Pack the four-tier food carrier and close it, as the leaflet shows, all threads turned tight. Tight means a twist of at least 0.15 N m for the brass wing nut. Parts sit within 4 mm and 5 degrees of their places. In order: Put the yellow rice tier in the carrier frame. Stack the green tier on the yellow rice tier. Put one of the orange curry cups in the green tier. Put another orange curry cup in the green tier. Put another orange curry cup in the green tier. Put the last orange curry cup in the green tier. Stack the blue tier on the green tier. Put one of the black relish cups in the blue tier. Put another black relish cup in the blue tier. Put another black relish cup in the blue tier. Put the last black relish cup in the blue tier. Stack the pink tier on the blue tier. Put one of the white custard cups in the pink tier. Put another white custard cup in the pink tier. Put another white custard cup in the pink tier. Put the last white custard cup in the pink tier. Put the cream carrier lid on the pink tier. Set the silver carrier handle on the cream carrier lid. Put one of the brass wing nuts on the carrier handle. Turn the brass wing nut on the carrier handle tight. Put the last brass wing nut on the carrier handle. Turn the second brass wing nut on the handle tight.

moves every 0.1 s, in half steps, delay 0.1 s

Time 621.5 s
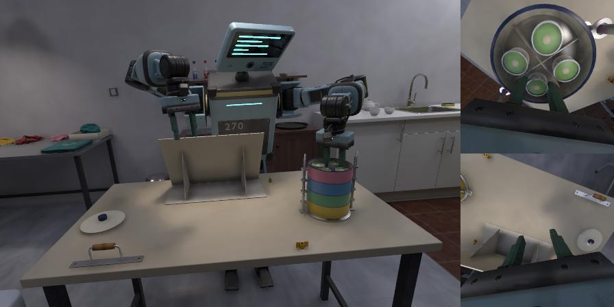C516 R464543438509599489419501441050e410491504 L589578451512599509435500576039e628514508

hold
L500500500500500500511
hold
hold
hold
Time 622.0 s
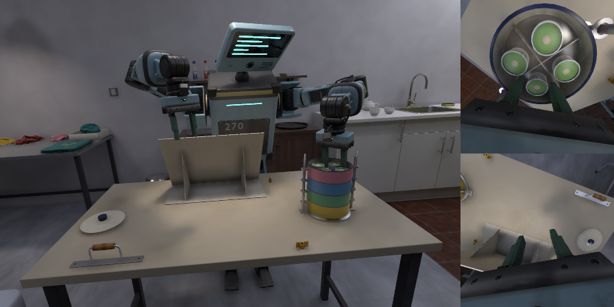C516 R464543438509599489419501441050e410491504 L589578451511599509435501576050e628514508

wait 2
R490506500500504500497 L500486500e498488501
R477516502500508500500 L500470500e497478502
R457528501501516502500 L500448500
R438538499503526501500 L504428499
R420552500504536502500 L522412497
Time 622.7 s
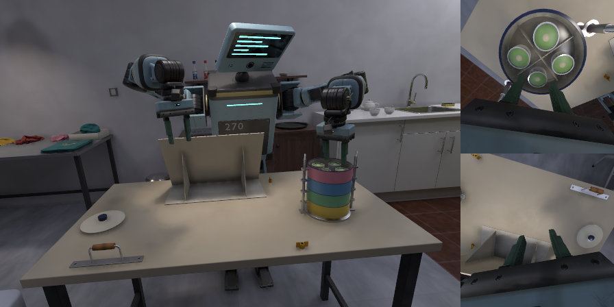C516 R455548438507599489412501452047e405493506 L590567450511599509435501576050e628509509

R408560501504546502500 L539406493
R403562501504554502500e455540519 L548408491e500464514
R403562501506558501500 L548420491e498466511
R403562501506560501500 L536442492
R403562501506562501500 L521466495
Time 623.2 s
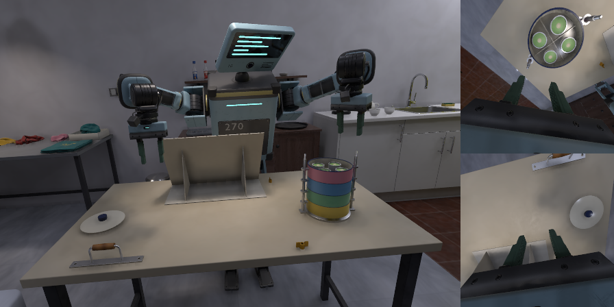C516 R429565438501600492400501501047e394503511 L601544449511599509435500576050e629500513

R405566503507562500500e470548513 L510486498
R403562501504564499500
R403562501504562499500
R405562503504558499500
R406562502503554498500
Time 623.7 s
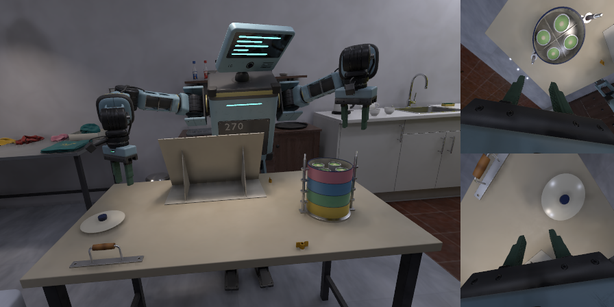C516 R402583439499600498418501557047e388514514 L602543448511599509435500576050e628500513

R411560501503550498500e491544501
R421554502503540498500e496540498
R432546501502530499500
R454530500500518500500
R473518499500510500500
